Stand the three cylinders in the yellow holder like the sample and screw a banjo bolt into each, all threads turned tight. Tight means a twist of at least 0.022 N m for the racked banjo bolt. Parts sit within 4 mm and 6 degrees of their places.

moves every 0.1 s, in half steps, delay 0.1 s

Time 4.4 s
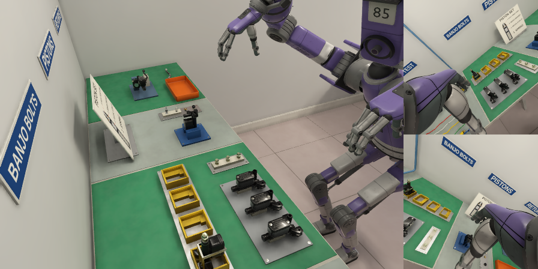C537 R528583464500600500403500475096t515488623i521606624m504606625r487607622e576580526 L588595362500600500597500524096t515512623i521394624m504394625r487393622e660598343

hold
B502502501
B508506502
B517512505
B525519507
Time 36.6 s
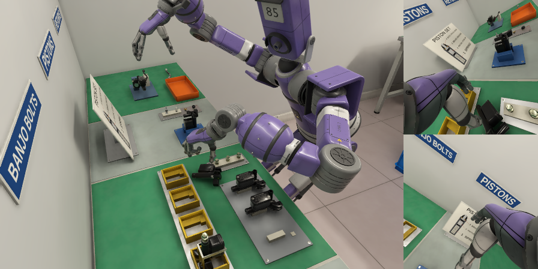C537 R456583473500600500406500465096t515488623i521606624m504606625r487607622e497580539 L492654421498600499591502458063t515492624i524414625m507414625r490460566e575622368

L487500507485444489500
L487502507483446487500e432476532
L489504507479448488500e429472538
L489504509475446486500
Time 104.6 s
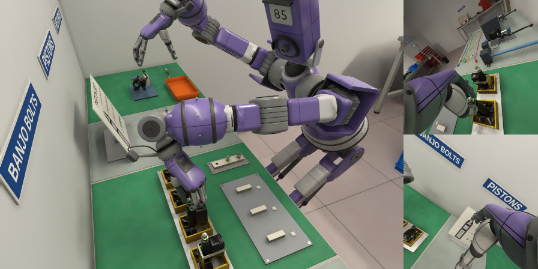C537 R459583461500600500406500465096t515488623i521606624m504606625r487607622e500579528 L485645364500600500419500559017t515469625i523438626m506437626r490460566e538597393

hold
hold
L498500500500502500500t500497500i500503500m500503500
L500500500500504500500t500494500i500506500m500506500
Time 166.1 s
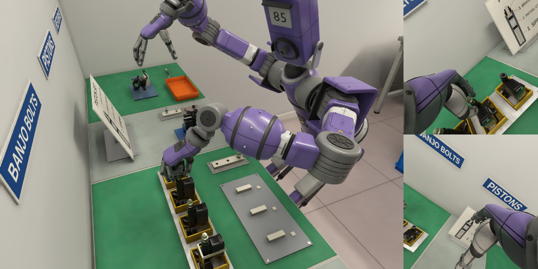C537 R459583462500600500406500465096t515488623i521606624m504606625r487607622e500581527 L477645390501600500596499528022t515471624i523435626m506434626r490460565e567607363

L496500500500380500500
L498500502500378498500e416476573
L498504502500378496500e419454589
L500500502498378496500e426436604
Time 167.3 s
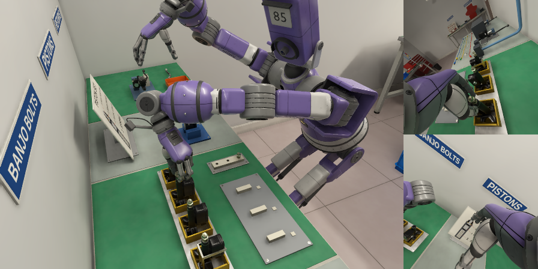C537 R459583462500600500406500465096t515488623i521606624m504606625r487607622e500581527 L476645390500600500431500572021t515471624i523435626m506435625r490460566e533595405

L500500500500502500500i500502499
L500500500500504500500t500496500i500506499m500504500
L500500500500506500500i500505500
L500500500500506500500t500496500m500504500
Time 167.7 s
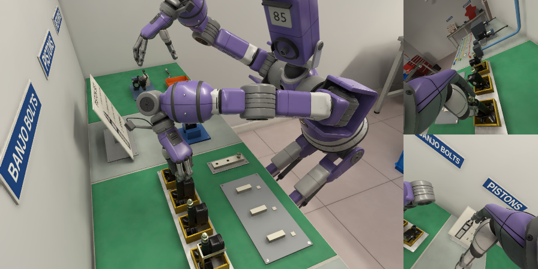C537 R459583462500600500406500465096t515488623i521606624m504606625r487607622e500581528 L476645390500600500432500573019t515470624i523437625m506435625r490460566e533595405

L500500500500506500500t500496500i500498500m500504500
L500500500500514500500t500496500m500504500
L500500500500546500500t500496500m500504500
L500500500500580500500t500496500m500504500
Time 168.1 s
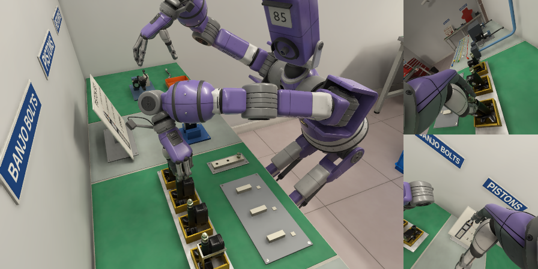C537 R459583462500600500406500465096t515488623i521606624m504606625r487607622e500581528 L476645390500600500437500578011t515465624i524438625m506441625r490460566e534594403

L502500500500602502500t499500500m501500500e562452429
L502500502502612502500t500495498i500503499m500501499r500500499e571472416
L504502502502618500500t501490496i499506498m500504497r500500497e578504401
L502500502500618500500t501487495i499507498m499506497
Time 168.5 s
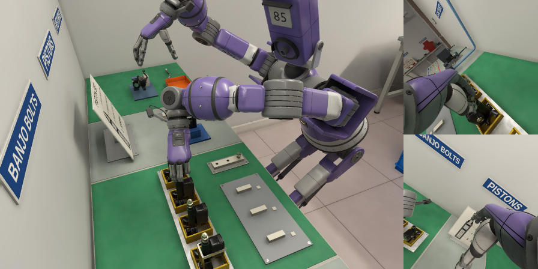C537 R459583462500600500406500465096t515488623i521606624m504606625r487607622e500581528 L476645390500600500502500600009t515463624i524437625m506443625r490460566e546586388

L502500500500618500500t501489496r500500497
L502500500502622500500r500500497
L504500500502616500500i499507498m500503499
L502502498502606500500r500499497e558536455
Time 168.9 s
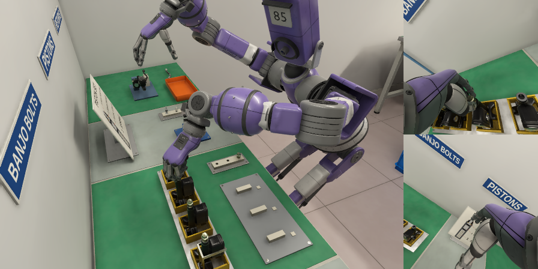C537 R459583462500600500406500465096t515488623i521606624m504606625r487607622e500581528 L477645390501600500579500562004t515461623i524438625m505445624r490460562e563591370

L500502498502600500500r500499497
L500500498502596500500
L500502498500592502500r500499497
Re500500500 L500502498500596502500e474566498
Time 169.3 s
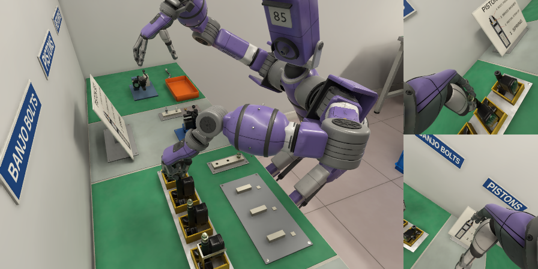C537 R459583462500600500406500465096t515488623i521606624m504606625r487607622e500581528 L477645390501600500600499491004t515460623i524438625m506445624r490459558e571599363

L498500498500602500500e449582512
L500502498500590500500
L500502500500550500500
L500500502500516500500
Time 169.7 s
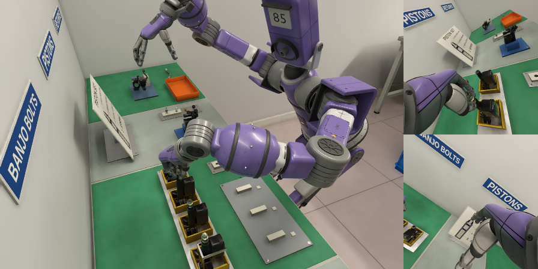C537 R459584461500600500406500465096t515488623i521606624m504606625r487607622e500581527 L477645389500600500571500430004t515461623i524438625m506445624r490458556e563612365

Lt500492497m500501499r500499500
Lt500495498i499506498m501500500
Lt500497499i499503499
L500500500500498500500t500499500i500501500m500501500r500501500
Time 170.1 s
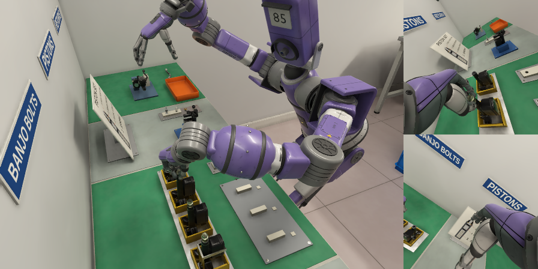C537 R459583461500600500406500465096t515488623i521606624m504606625r487607622e500581527 L477645389500600501566501425005t515461623i524438625m506445624r490457556e562613365

L500500500500496500500t501500500i500499500m499500500
L500502500500494500500t501500500i500498500m499499500
L500502502500494500500t500501500i500497500m500497500
L500500502500492500500t500502500i500497500m500496500
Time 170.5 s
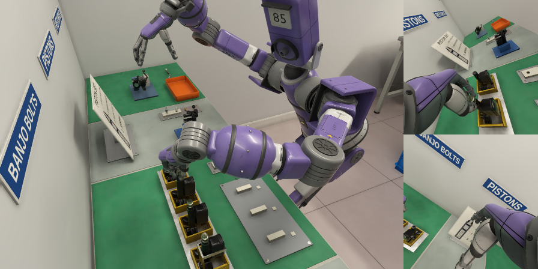C537 R459583462500600500406500465096t515488623i521606624m504606625r487607622e500581527 L477645389500600501568501427007t515463624i524437625m505445624r490458556e562613365

L500500500498478500500t500503499i500497500m500495500
L500500500498444498500t500503499i500499500m500497500
L502500500500412500500i500502500
L502500502500402500500t500501500
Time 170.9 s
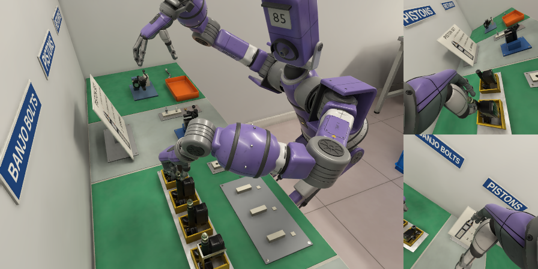C537 R459583462500600500406500465096t515488623i521606624m504606625r487607622e500581527 L477645389501600500582499443014t515466623i524434625m505439624r490458556e566612363

L500498504500398500500t500499500m500501500
L498500504500396500500
L498500502500388502500e463486519
L496500502500382500500m500501500
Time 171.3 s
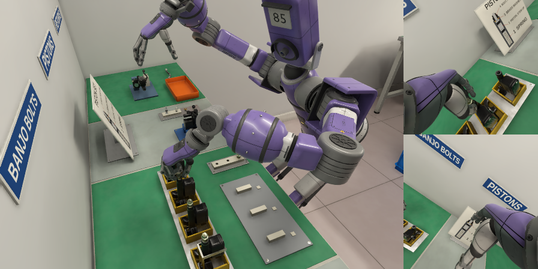C537 R459583462500600500406500465096t515488623i521606624m504606625r487607622e500581527 L477645390501600500599499513014t515466623i524436625m505439624r490458556e569607362

L496500502500380500500e424480550
L496500500500378500500
L498500500500380498500m500502499e418470575
L500504502500378496500e419448593
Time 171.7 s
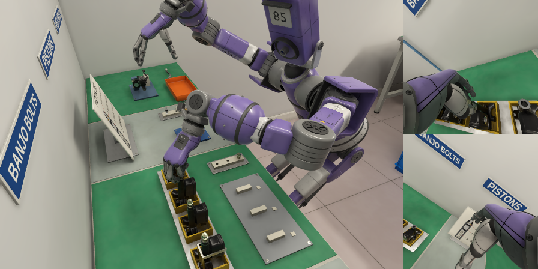C537 R459583462500600500406500465096t515488623i521606624m504606625r487607622e500580528 L476645390499600501554500584013t515466623i524436625m506439624r490458556e555604372

L500500502498378496500e429438606
L500496500498386498500t500501500m500500499r500500501e437458606
L498494500498394500500t500502501m500497501r500500502
L500500500500410500500t500504501m500496501r500501505e449514587
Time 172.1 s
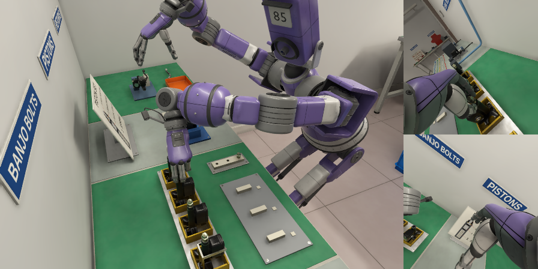C537 R459583462500600500406500465096t515488623i521606624m504606625r487607622e500580528 L476645390501600501479500598012t515466623i524436625m505441623r490458556e540593392

L500504500500444500500i500499500m501496502r500502506
L498494500498478502500t500503501m501497501r500501506
L500498500500496500500r500500505
Lr500500503
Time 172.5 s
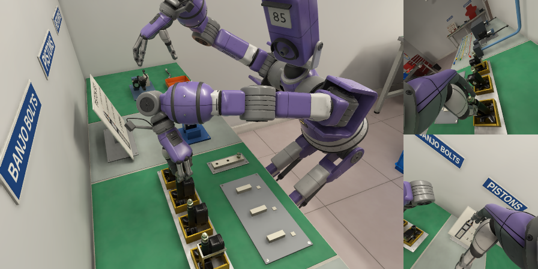C537 R459584462500600500406500465096t515488623i521606624m504606625r487607622e500581527 L476645390500600500431500573018t515469624i524436625m506437625r490460562e533596404

hold
Lt501497500i500501500m500502500r500500501
L500500498500502500500t501494500i500504500m500505500
L500500498500504500500
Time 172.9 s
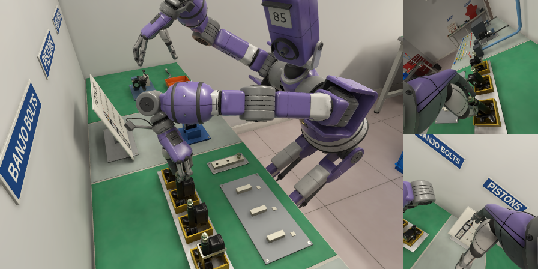C537 R459583462500600500406500465096t515488623i521606624m504606625r487607622e500581527 L476645390500600500431500572020t515470625i524435625m506436625r490460566e533596405

L500500500500506500500t500495500i500504500m500505500
L500500502500506500500t500495500i500504500m500505500
L500500500500506500500t500495500i500504500m500505500
L500500500500512500500t500500499i499499500m500503500
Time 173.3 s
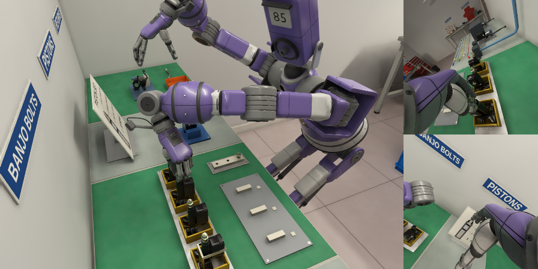C537 R459583462500600500406500465096t515488623i521606624m504606625r487607622e500581527 L476645390500600500434500575009t515464625i524440625m506442625r490460566e533596404

L500502500500542500500t500494498i499502499m500502499r500500499e526468470
L500502500500578500500t501489496i499504498m499503497r500500497
L502500500500600500500i499506498m499504497
L502500502502612500500t501488496i499506498m500505497r500500497
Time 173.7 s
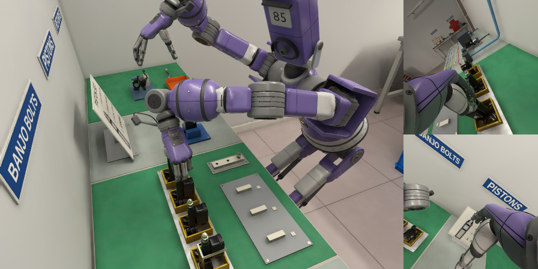C537 R459583462500600500406500465096t515488623i521606624m504606625r487607622e500581528 L476645390500600500460500592007t515463624i524440625m506443625r490460565e538590397

L502502502502616500500t501488496i498507498r500500497e577498407
L502500502502618502500t501487496i498508498e580522403
L502500500502618502500r500500497
L502502500500618500500r500499497
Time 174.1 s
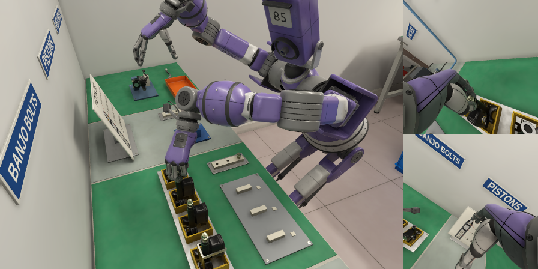C537 R459583462500600500406500465096t515488623i521606624m504606625r487607622e500581528 L476645390500600500544500590005t515462624i524440625m506444624r490460561e555588378

L502502500500614500500i499508497e571530442
L502502500500608500500r500499497
L502502498502604500500
L500502498502598500500
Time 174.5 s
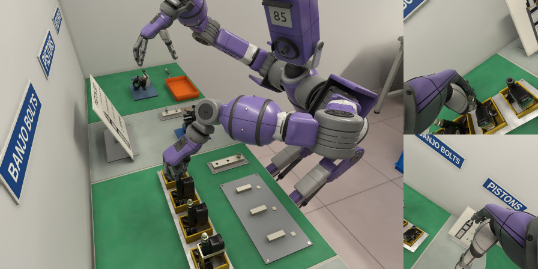C537 R459583462500600500406500465096t515488623i521606624m504606625r487607622e500580528 L477645390500600500596500528005t515461624i524440625m506444624r490459558e569595365

L500502498502594500500r500499499
L500502498500596500500e476562496
L498502498500600500500e453578512
L500504498500592502500e442566521
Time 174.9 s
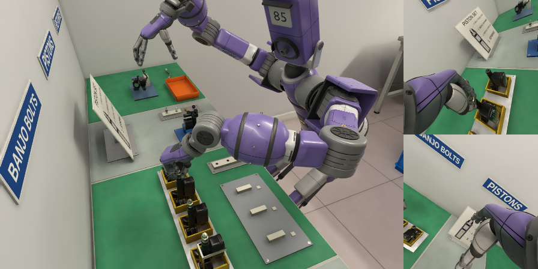C537 R459583462500600500406500465096t515488623i521606624m504606625r487607622e500581528 L477645389500600500591500460005t515461624i524440625m506444624r490458556e569605362

L500504500500552502500
L500502502500518500500
hold
hold
